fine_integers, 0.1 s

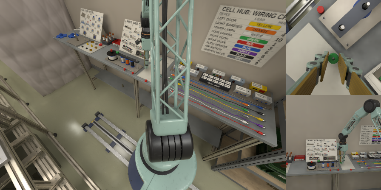R 475 -520 52, 0 0 -100, 65 -76 1, 27. Base. Camera 25 148 612, 37 -51 -77, -81 -59 0
47453,-51986,5237,29396,10937,15,2743,0,0,0

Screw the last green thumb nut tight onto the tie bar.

47615,-51868,8337,29425,10949,0,1714,-12,-11,-1
